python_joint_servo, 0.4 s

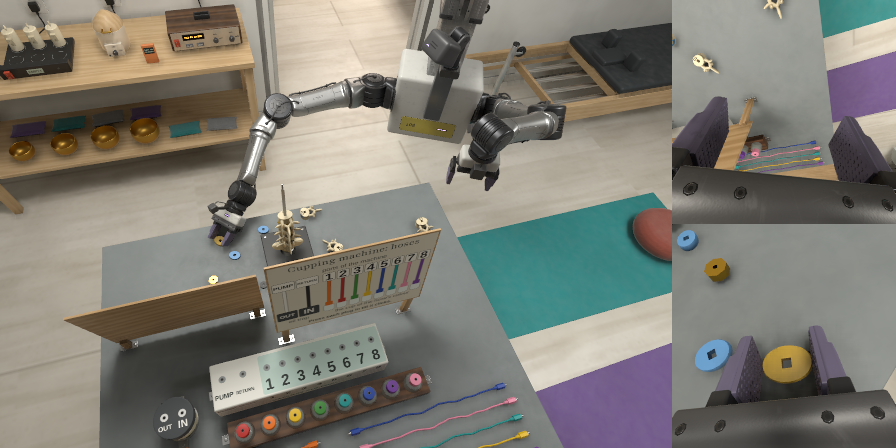R joints 96 62 -120 62 -125 18 57, 687 -649 24, 81 -29 -52, -33 -94 0, 45. L joints 129 12 -100 56 -57 109 -133, 560 80 393, 0 0 -100, 0 100 0, 94. Torso joints 336. Base. Camera 1340 -191 1258, -54 -5 -84, -18 98 5
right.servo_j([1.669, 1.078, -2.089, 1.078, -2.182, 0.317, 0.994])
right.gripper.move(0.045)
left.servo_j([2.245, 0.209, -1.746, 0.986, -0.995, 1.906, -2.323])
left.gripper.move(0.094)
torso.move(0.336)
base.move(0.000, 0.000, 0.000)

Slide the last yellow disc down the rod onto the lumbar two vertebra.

right.servo_j([1.708, 1.087, -2.095, 1.096, -2.139, 0.343, 0.945])
right.gripper.move(0.034)
